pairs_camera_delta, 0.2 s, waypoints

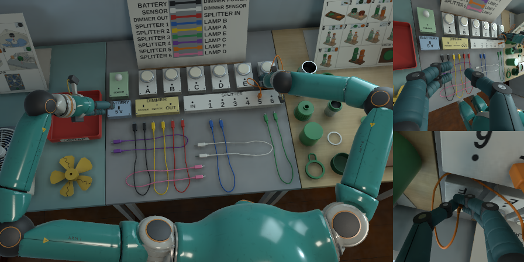R 277 -203 1397, 1 -22 98, -94 32 9, 0, tips 0 -8 144, 12 -1 143, -12 13 148. L -267 -69 1098, 44 -3 90, 90 -9 -44, 21, tips 0 19 145, 12 -18 147, -12 -18 147. Base. Camera 1270, 0 -37 -93

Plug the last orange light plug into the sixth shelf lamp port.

R: position x=+0 y=+0 z=-17 rotation rx=-0.1 ry=+0.0 rz=+0.0 grip=+10 thumb thumb_x=+0 thumb_y=-8 thumb_z=+0 index index_x=+0 index_y=+11 index_z=+1 middle middle_x=+0 middle_y=+7 middle_z=-1 | L: position x=+97 y=-1 z=+32 rotation rx=+7.9 ry=-6.5 rz=+2.7 grip=-1 thumb thumb_x=+0 thumb_y=+0 thumb_z=+0 index index_x=+0 index_y=+0 index_z=+0 middle middle_x=+0 middle_y=+0 middle_z=+0 | base forward=+0 left=+0 turn_left=+0.0
